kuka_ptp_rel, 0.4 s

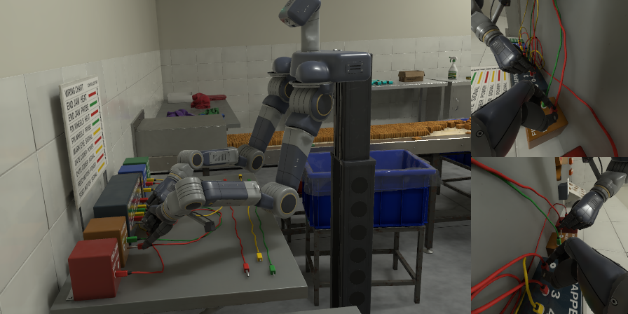R joints -23 36 -21 64 20 -43 -68, 588 158 57, 71 1 -71, -1 100 0, 2, tips 17 34 124, 17 58 125, 6 45 63, -10 43 56, -22 42 51. L joints 32 31 -1 72 50 -86 -134, 584 333 58, 71 8 -70, -1 99 10, 2, tips 17 -34 124, 16 -58 126, 7 -45 63, -10 -43 56, -22 -42 51. Torso joints 646. Base. Camera 406 1492 589, -7 -97 -25, -100 8 -5

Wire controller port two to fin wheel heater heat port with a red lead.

R: PTP_REL {A1 0.09, A2 1.28, A3 -0.15, A4 -1.77, A5 1.21, A6 0.71, A7 -1.38}
R: GRIP(0.0)
L: PTP_REL {A1 0.17, A2 2.13, A3 -0.18, A4 -3.32, A5 1.19, A6 -0.99, A7 -2.87}
L: GRIP(0.0)
